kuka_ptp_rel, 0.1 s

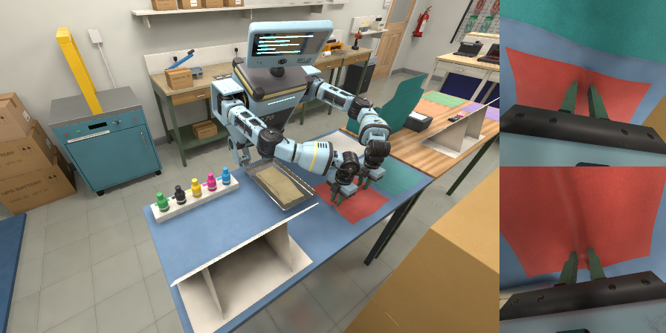R joints 108 3 -90 49 84 -85 -44, 625 -41 13, 0 0 -100, 100 0 0, 20. L joints 108 19 -90 62 -96 84 -46, 625 142 13, 0 0 -100, 100 1 0, 21. Torso joints 410. Base. Camera 988 -702 740, -66 41 -63, 53 85 -1

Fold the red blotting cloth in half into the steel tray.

R: PTP_REL {A1 -0.01, A2 0.34, A3 -0.04, A4 0.75, A5 -0.21, A6 0.30, A7 0.46}
R: GRIP(17.1)
L: PTP_REL {A1 -0.08, A2 -0.06, A3 -0.01, A4 -0.24, A5 -0.03, A6 -0.10, A7 -0.16}
L: GRIP(17.7)
